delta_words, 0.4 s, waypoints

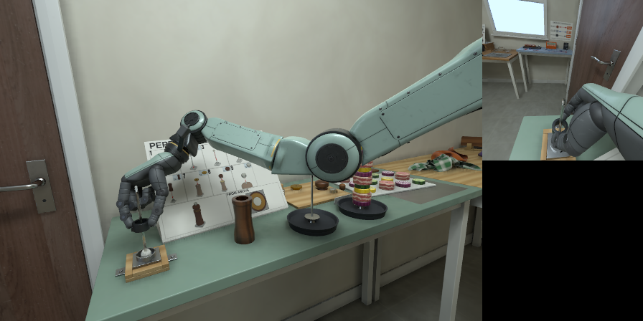R -236 214 488, 1 87 -49, -100 0 -2, 17, tips 20 31 148, 20 81 150, 8 54 76, -13 52 68. Base. Camera 325, -1 19 98, 100 6 0

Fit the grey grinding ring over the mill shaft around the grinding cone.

R right 1 down 46 tipaway 0 close 15t501512497i501489498m500499501r500499500
